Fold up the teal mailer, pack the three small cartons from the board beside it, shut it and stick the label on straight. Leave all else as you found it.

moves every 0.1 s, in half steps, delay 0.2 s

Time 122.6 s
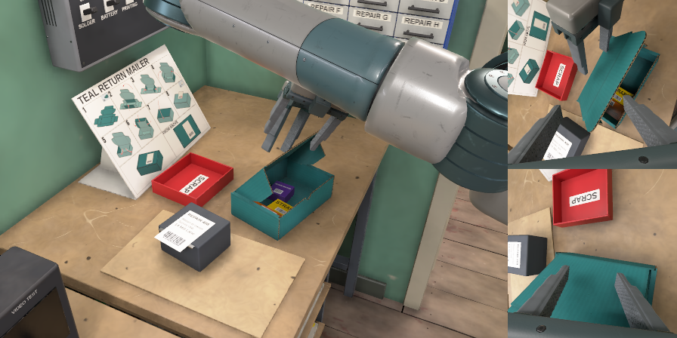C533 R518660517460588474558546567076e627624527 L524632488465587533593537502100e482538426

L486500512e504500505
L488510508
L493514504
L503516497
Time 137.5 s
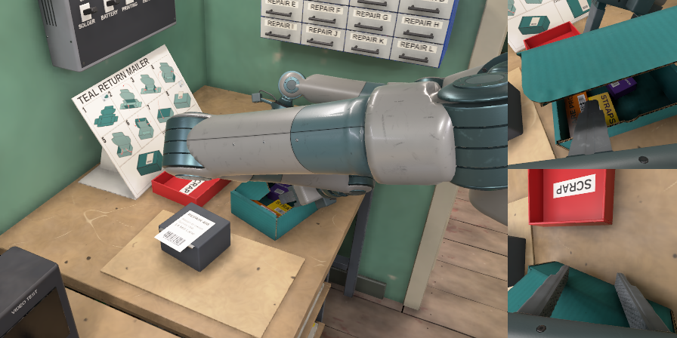C533 R507685518468588465554547570076e611624519 L526673486455572553581508559000e484594423

L559392480448540498512e504376550
L539382484452546497500e490360525
L519382489456548499533
L492404499469544504500
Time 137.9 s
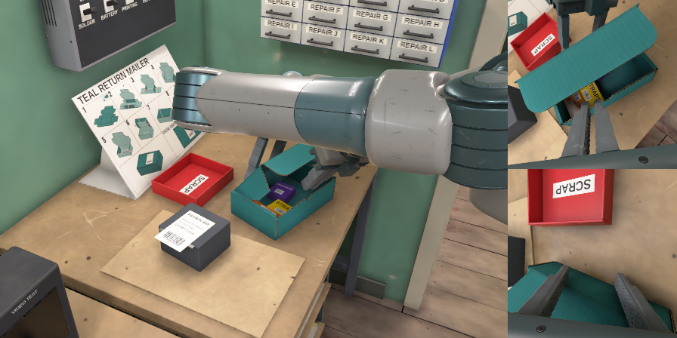C533 R507685518468588465554547570076e611624519 L539656482465587535591523535022e486575433

L463432509481536509533
L441458517491528514500
L432472522498522515517
L438482520500518516500
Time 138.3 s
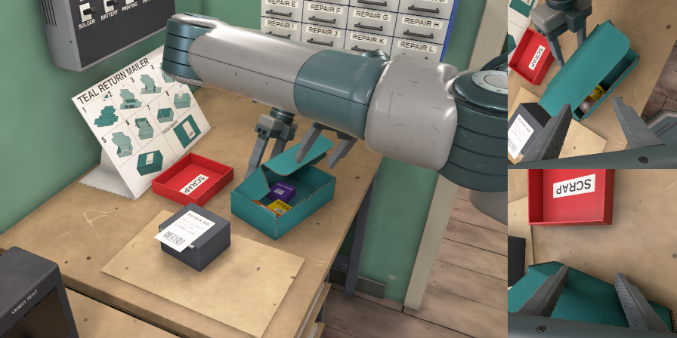C533 R507685518468588465554547570076e611624519 L536644483469590529595529512085e482559430

L452488515502514511500
L470490511
L486494505501504504500
hold
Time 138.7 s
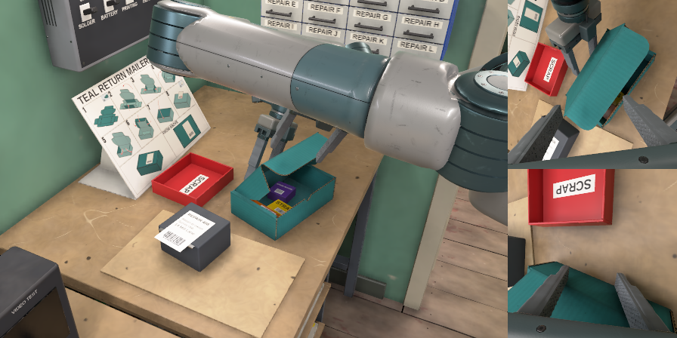C533 R507685518468588465554547570076e611624519 L526641487465588533593536502100e479556425

hold
hold
L499510456495488483478e476508457
L497522418494476466465e451520410
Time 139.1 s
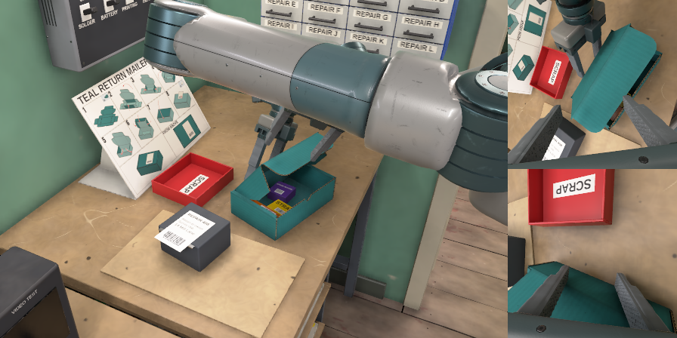C533 R507685518468588465554547570076e611624519 L525641487465588533593537502100e479555425

L491536396502462453500e436544373
L488548401513454454497
L485560425525448462500
L482566449535444470500
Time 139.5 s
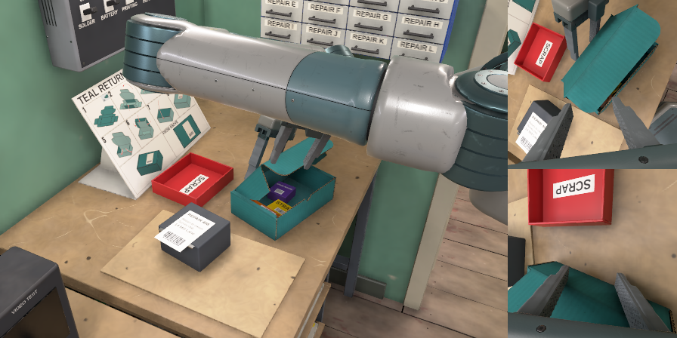C533 R507685518468588465554547570076e611625519 L524646474478593528597517518062e471561409

L481568469541442477500
L480568477544440480495
L480568480545440482500
L477572483544442483500e515612407
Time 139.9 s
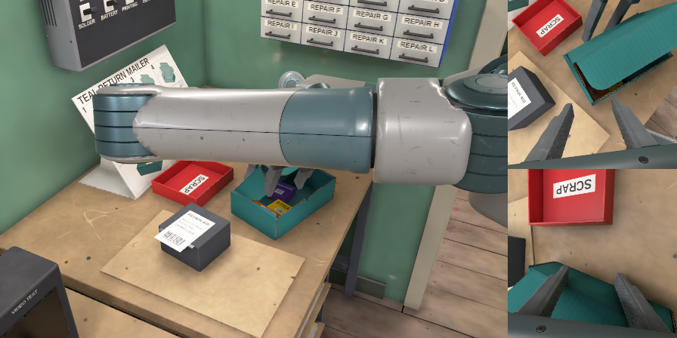C533 R507685518468588465554547570076e611625519 L520658467481588543585493553057e467579390

L472582501536452487500e521598433
L469590519528464489500e524582458
L472586535e522562486
L476576542509490498500e518546505
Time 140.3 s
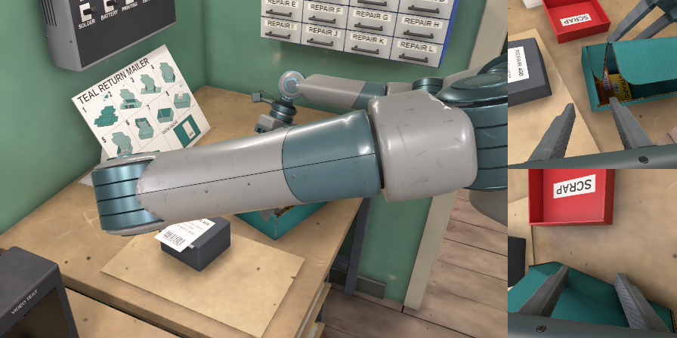C533 R507685517468588465554547570076e611624519 L516670466476581553568476569057e469596378

L480564544e514532519
L483560541e513526524
L486550536e510520523
L488542529
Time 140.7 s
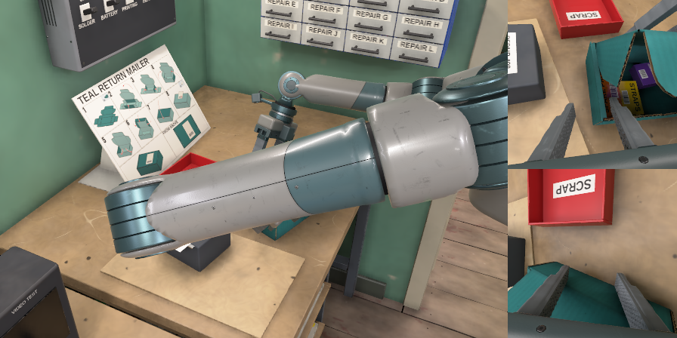C533 R507685518468588465554547570076e611624519 L512682473474580555565472571057e472602379

L492532521
L496524514
L498514507
hold
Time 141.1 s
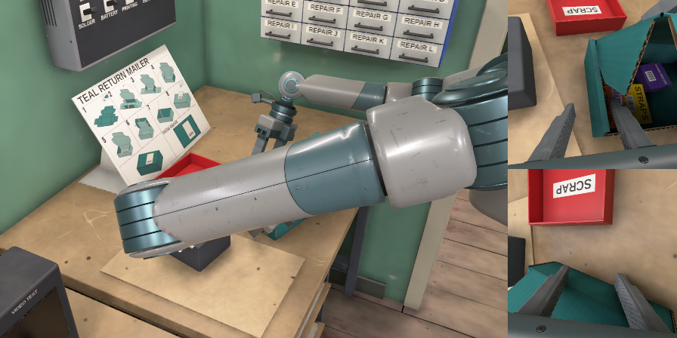C533 R507685518468588465554547570076e611624519 L510688478474580555565472571057e474605382

hold
hold
L501504502
L503504503
L505506506
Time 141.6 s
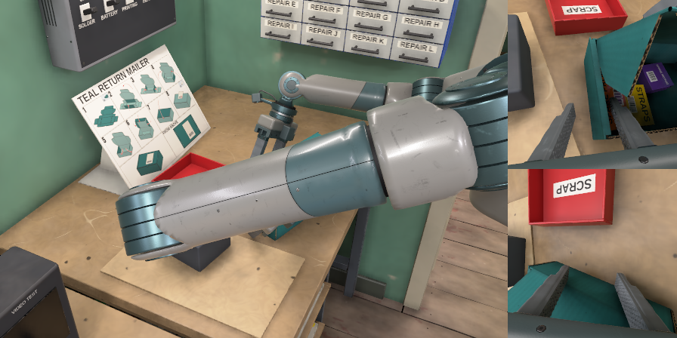C533 R507685517468588465554547570076e611624519 L510689478475579555565472571057e474606382

L508506512
L510506515
L512504516
L513504515
L513504515
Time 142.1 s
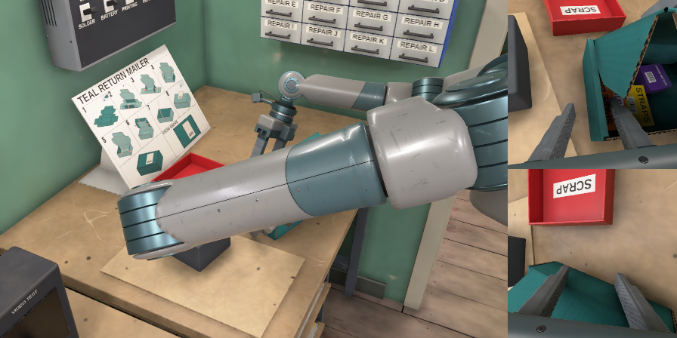C533 R507685517468588465554547570076e611624519 L510689479474579555565472571057e474606383

L512504511
hold
hold
hold
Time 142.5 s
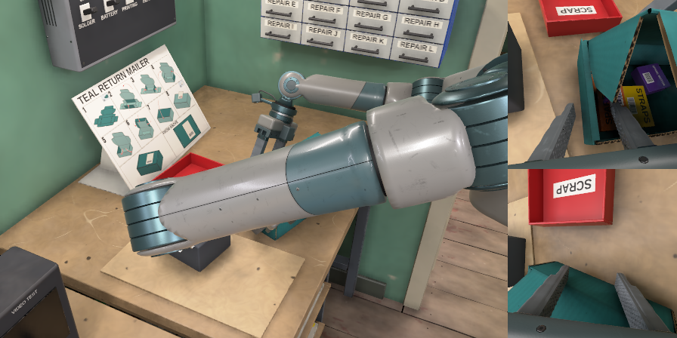C533 R507685517468588465554547570076e611624519 L512689482474579555565472571057e475607386

hold
L505496496
L507484486e493484501
L508458464
L510434441
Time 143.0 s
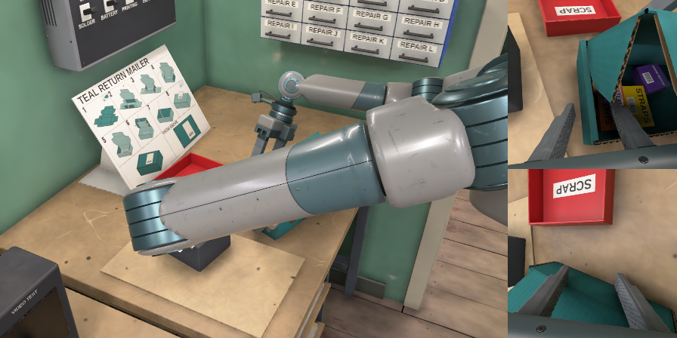C533 R507685518468588465554547570076e611624519 L512688481474579555565472571057e475607386

L515416426
L521408423498502501500e476454454
L527404437490512504500e474438480
L531400454481526509504e472418511
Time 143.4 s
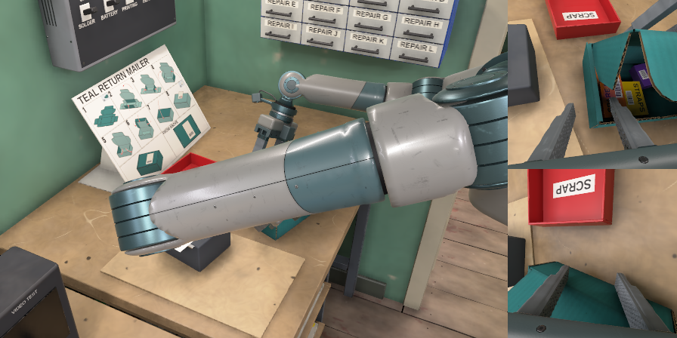C533 R507685518468588465554547570076e611624519 L514677471474580555565472571057e471601378

L534404481468542512500e474398549
L533410501458554518504e479380585
L533414516452562521500e487364610
L531416523450566522508e502358621
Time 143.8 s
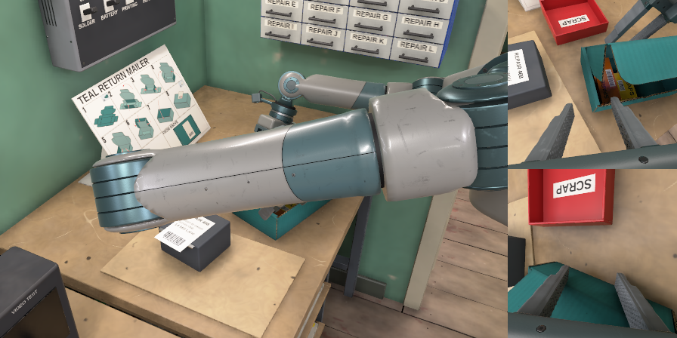C533 R507685518468588465554547570076e611624519 L518661466479585548579486560063e467587383

L528416532450566525500e516364624
Re493496498 L525418544454564530519e531372630
L520430568466556537500e548400639
Re494502500 L513448590482548543510e558426636
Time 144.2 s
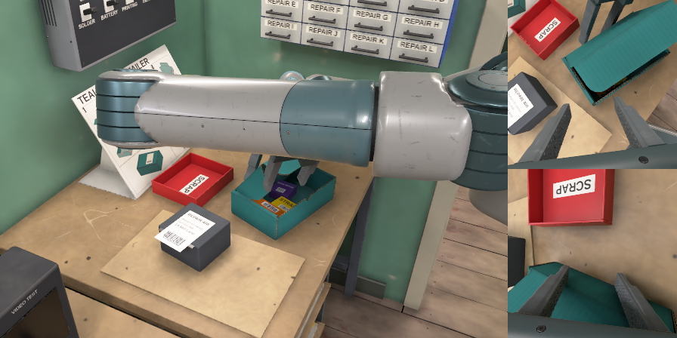C533 R507685518468588465554547570076e611623519 L523647472480593530596513523090e468565402

L507464593496536541500e554452613
L503474580502526533500
L504486550503514521500
hold
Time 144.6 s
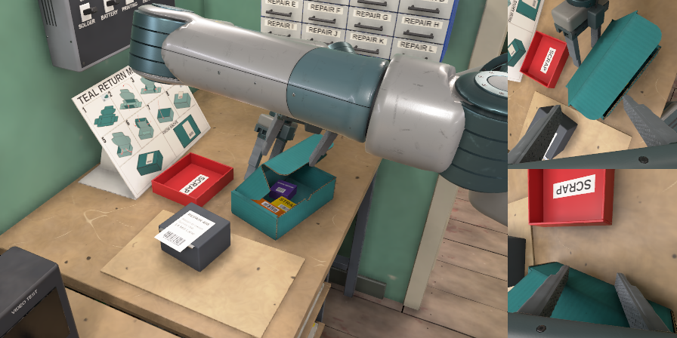C533 R507685518468588465554547570076e611624519 L524641486467589531594534503100e477555422

hold
hold
hold
R506498500500508500500 L503510500
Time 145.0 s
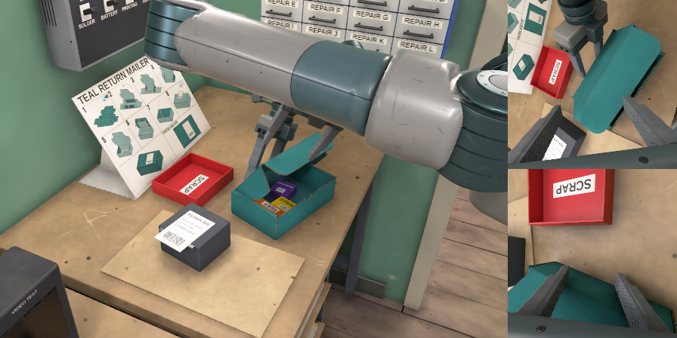C533 R507685518468588465554547570076e611624519 L524641488464588532593537502100e479554425

R508496501502514499500 L504522499
R508498501502514499500 L506530498
L506530498
L506534495
L505540493501500502504
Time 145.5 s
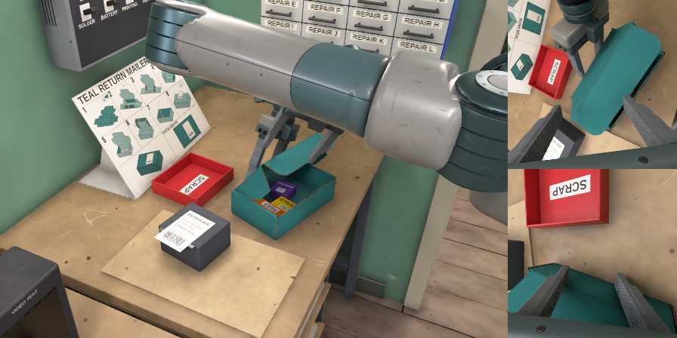C533 R508685518467588468558546567076e613626519 L524644488464588532593537502100e480557426

L503548495
L502554499500500500495
L500556506
L495558510500502500495e507540505
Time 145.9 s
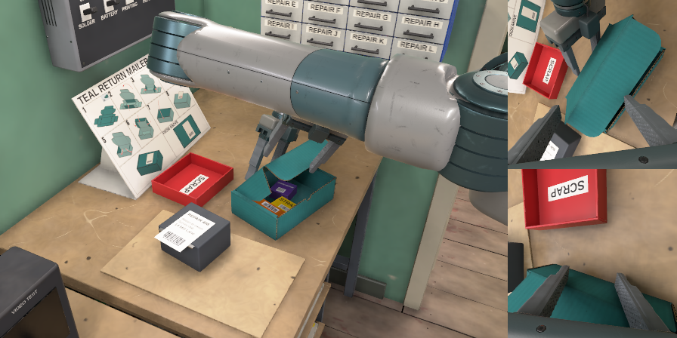C533 R508685518466589468559546566076e613626519 L525651487464588533593537502101e480563427

L493552514e504530505
L492544515
L495528512
L498514507
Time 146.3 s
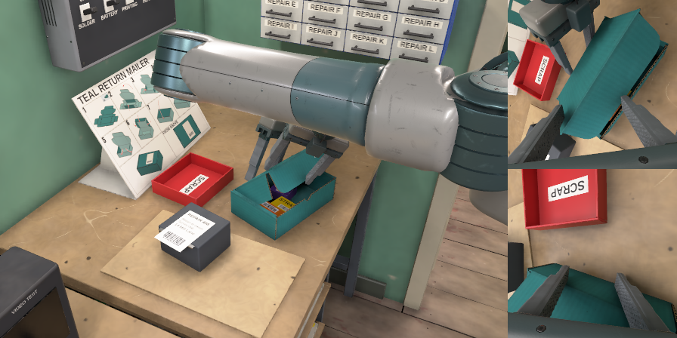C533 R508685518466589468559546566076e613626519 L524660489465588532593537501094e481569427

hold
L500502500501498502493
L502500499
hold
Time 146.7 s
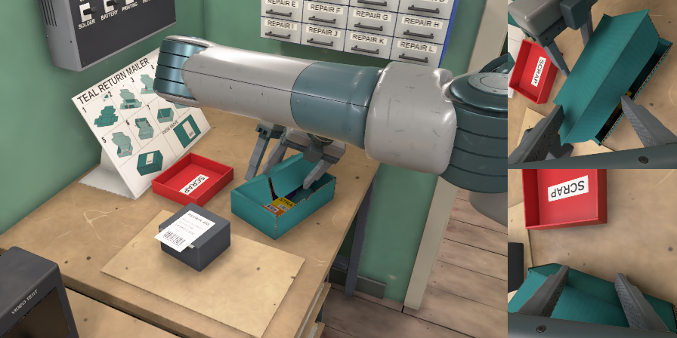C533 R508685518466589468559546566076e613626519 L523663490465588533593537501094e481570428

hold
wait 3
L500502500500502500500
L502508499500502500495
L504522499
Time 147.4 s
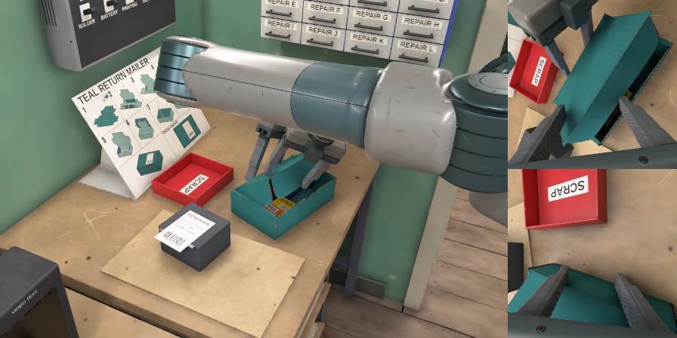C533 R508685518466589468559546566076e613626519 L524663490465588533593537501088e481570428

L507534496500500500489
L510536496
L512532495502500499495
L512530495
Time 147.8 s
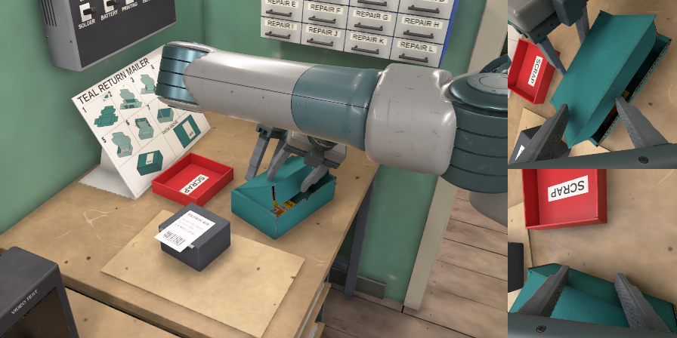C533 R508685518466589468559546566076e613626519 L525667490465588533593537500073e482573428

L513526494502500499500
L510518496
hold
hold
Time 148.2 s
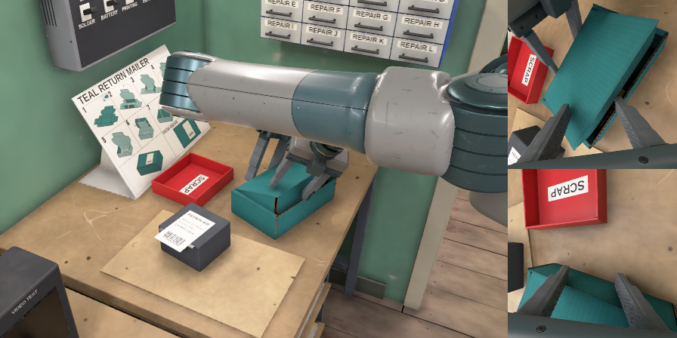C533 R508685518466589468559546566076e613626519 L526671489464587533593538500073e483577429

L503502500502498499497
L503502500502498499497
hold
hold
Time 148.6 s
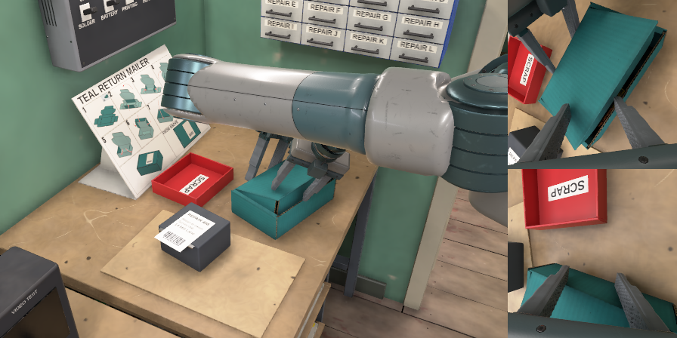C533 R508685518466589468559546567076e613626519 L526672489464587533593538500071e483578429

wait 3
R505468517 L520504496500498497511
R509438537 L537510491500498497529e517518517
R517410546 L539524490e520528517
R524404543 L530534492e516528512
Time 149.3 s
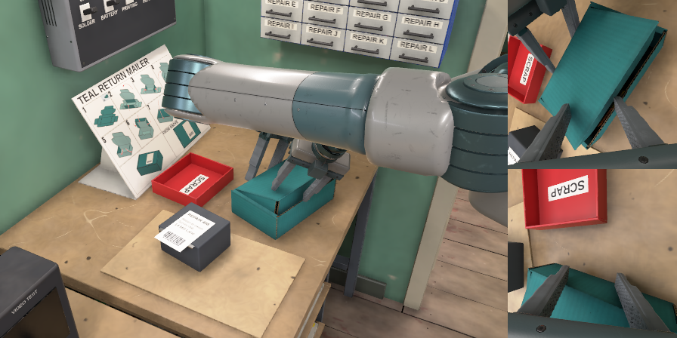C533 R508683519466589468559546566076e614624521 L528672488464588533593538500096e484579430

R526414533 L517532493
R523430523
R515456511
hold
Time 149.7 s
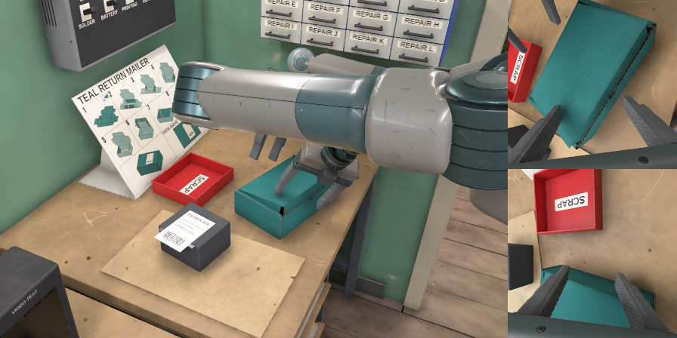C533 R511669526466588468559546566076e616619526 L532677487464588533593537501101e487583432

hold
hold
hold
R540496503503500497470 L502512496
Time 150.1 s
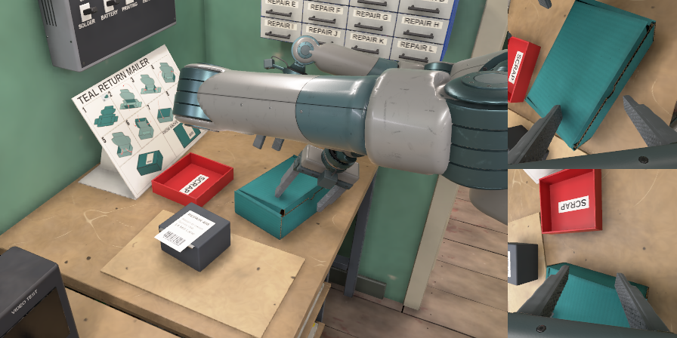C533 R512665527466589468559546566076e617618528 L532677487464587533593537501101e487583432

R579492508505502493460 L503522495
R611490514508502491460 L502530496
R619488515509502489460 L503528497
R606490511506502489466 L502520499
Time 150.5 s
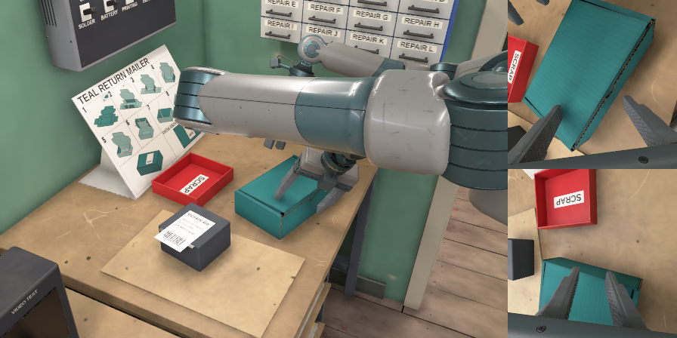C533 R524664529469591471561542567018e625620530 L532681487465588533593537501101e487585432

R584492508505500490500
R552496505
hold
hold
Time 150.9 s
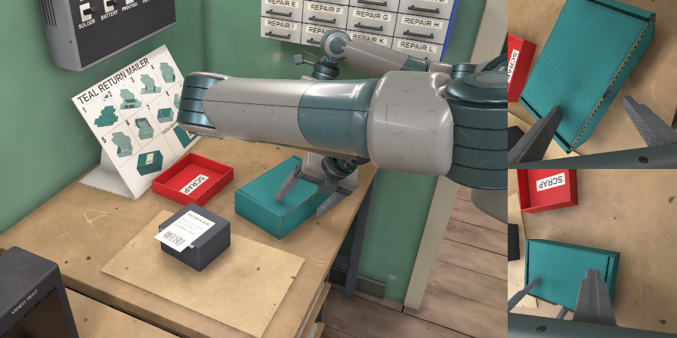C533 R537663530473593474563538568000e636620533 L532681487463587533592539501101e488587432

hold
hold
R500498497 L503486495
L505462490e486470493
L506438489e483458493
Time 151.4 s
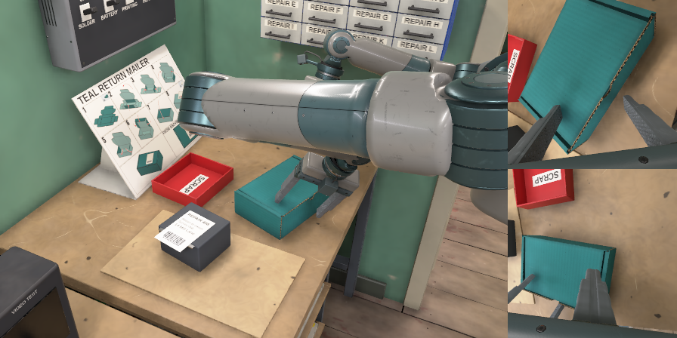C533 R538663530473593474563538568000e637620534 L532682487463587533592539501101e488587432

L499422487505498496492e478450487
L475408471514488485500e443444435
L441400454527476473492e412440372
L411414437534468463500e393442314
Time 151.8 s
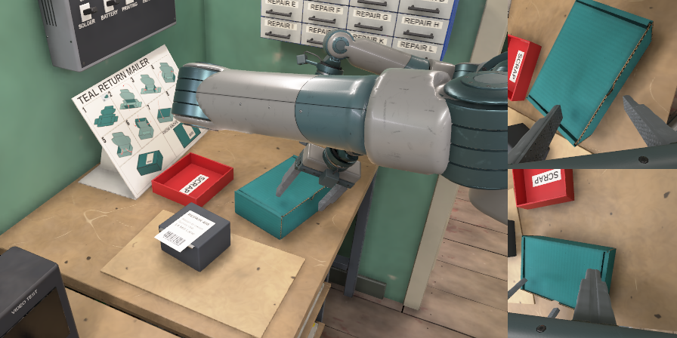C533 R537663531473593474563538568000e637620534 L533673486465588533593537502092e484579430

L393438426535466458493e400458277
L385464420534468457500e420472254
L381480418533468455500e442482237
L377488414531468454492e471486233
